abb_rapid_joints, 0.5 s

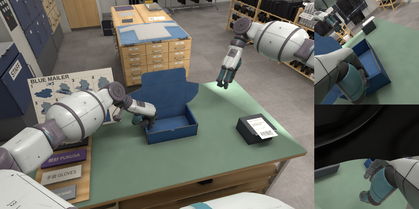R joints 101 34 -74 58 113 -100 -99, 807 -240 1001, 0 -1 -100, -57 82 0, 40, tips 22 28 153, 30 88 155, 6 88 154. L joints 91 51 -81 91 110 -54 -62, 723 179 879, 7 -7 -100, -4 100 -7, 0, tips 30 -55 100, 26 -60 153, 8 -55 93. Torso joints 480. Base. Camera 89 253 1535, 76 -14 -64, -21 -98 -3
T_ROB_R: MoveAbsJ [101.4,34.4,-74.4,57.8,113.3,-99.9,-98.7], vmax, fine, tool0;
T_ROB_R: g_MoveTo 39.9;
T_ROB_R: Set_thumb [21.6,27.9,153.2];
T_ROB_R: Set_index [29.8,88.0,154.6];
T_ROB_R: Set_middle [5.5,88.4,154.2];
T_ROB_L: MoveAbsJ [90.9,51.1,-81.5,90.8,109.8,-54.1,-62.5], vmax, fine, tool0;
T_ROB_L: g_MoveTo 0.0;
T_ROB_L: Set_thumb [30.0,-54.9,99.6];
T_ROB_L: Set_index [26.0,-59.6,153.4];
T_ROB_L: Set_middle [8.1,-54.6,93.0];
Set_torso [480.3];
Set_base [0.0,0.0,0.0];

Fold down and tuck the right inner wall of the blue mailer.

T_ROB_R: MoveAbsJ [101.3,34.4,-74.4,58.0,113.4,-99.9,-98.7], vmax, fine, tool0;
T_ROB_R: g_MoveTo 39.7;
T_ROB_R: Set_thumb [21.8,28.1,153.2];
T_ROB_R: Set_index [30.0,87.3,154.7];
T_ROB_R: Set_middle [5.3,88.5,154.1];
T_ROB_L: MoveAbsJ [92.1,51.3,-80.3,91.9,109.9,-56.4,-61.3], vmax, fine, tool0;
T_ROB_L: Set_thumb [30.5,-54.7,100.1];
T_ROB_L: Set_index [26.0,-58.6,153.4];
T_ROB_L: Set_middle [8.1,-54.6,92.9];
